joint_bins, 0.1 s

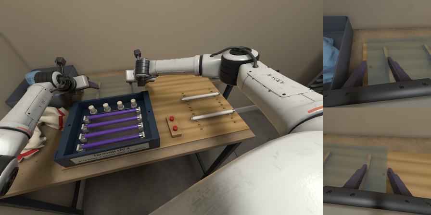R joints 83 29 -98 73 -136 54 82, 732 -201 840, 71 -8 -70, -25 -96 -14, 70. L joints 68 -2 -40 31 -142 47 9, 797 48 840, 66 -28 -70, -25 -96 14, 70. Torso joints 302. Base. Head -28 47. Camera 141 -37 1271, 60 -32 -73, -47 -88 0

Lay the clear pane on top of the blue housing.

128 125 128 125 128 129 128 140 127 127 127 130 126 129 132 139 128 128 128 128 128 128
